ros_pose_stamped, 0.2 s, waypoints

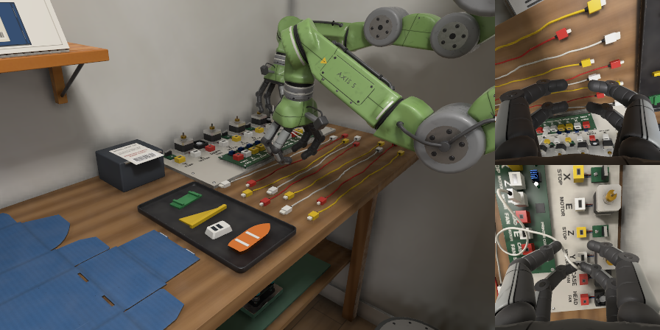R 700 -125 76, 6 26 -96, 100 -3 5, 38, tips 18 -31 147, 18 22 146, -18 9 144, -18 -7 143. L 404 180 88, 11 -11 -99, 34 94 -7, 26, tips 18 21 131, 18 -21 131, -18 -21 131, -18 21 130. Base. Camera -28 831 416, 60 -69 -41, -75 -66 1
right_pose: {position: {x: 0.6999, y: -0.1254, z: 0.0759}, orientation: {x: -0.711, y: -0.691, z: -0.111, w: 0.072}}
right_gripper: {position: 0.0377}
right_thumb: {thumb_x: 0.0184, thumb_y: -0.0312, thumb_z: 0.1468}
right_index: {index_x: 0.0184, index_y: 0.0225, index_z: 0.1465}
right_middle: {middle_x: -0.0184, middle_y: 0.0095, middle_z: 0.1436}
right_ring: {ring_x: -0.0184, ring_y: -0.0067, ring_z: 0.1426}
left_pose: {position: {x: 0.4038, y: 0.1797, z: 0.0880}, orientation: {x: 0.171, y: 0.982, z: -0.045, w: 0.065}}
left_gripper: {position: 0.0265}
left_thumb: {thumb_x: 0.0184, thumb_y: 0.0212, thumb_z: 0.1308}
left_index: {index_x: 0.0184, index_y: -0.0213, index_z: 0.1307}
left_middle: {middle_x: -0.0184, middle_y: -0.0211, middle_z: 0.1307}
left_ring: {ring_x: -0.0184, ring_y: 0.0212, ring_z: 0.1303}
base: {forward: 0.0000, left: 0.0000, turn_left: 0.000}

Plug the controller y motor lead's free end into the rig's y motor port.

right_pose: {position: {x: 0.7093, y: -0.1251, z: 0.0714}, orientation: {x: -0.698, y: -0.702, z: -0.117, w: 0.074}}
right_gripper: {position: 0.0378}
right_thumb: {thumb_x: 0.0184, thumb_y: -0.0314, thumb_z: 0.1470}
right_index: {index_x: 0.0184, index_y: 0.0227, index_z: 0.1465}
right_middle: {middle_x: -0.0184, middle_y: -0.0078, middle_z: 0.1339}
right_ring: {ring_x: -0.0184, ring_y: 0.0106, ring_z: 0.1331}
left_pose: {position: {x: 0.4040, y: 0.1795, z: 0.0884}, orientation: {x: 0.171, y: 0.982, z: -0.045, w: 0.065}}
left_gripper: {position: 0.0264}
left_thumb: {thumb_x: 0.0184, thumb_y: 0.0216, thumb_z: 0.1307}
left_index: {index_x: 0.0184, index_y: -0.0218, index_z: 0.1307}
left_middle: {middle_x: -0.0184, middle_y: -0.0209, middle_z: 0.1309}
left_ring: {ring_x: -0.0184, ring_y: 0.0213, ring_z: 0.1302}
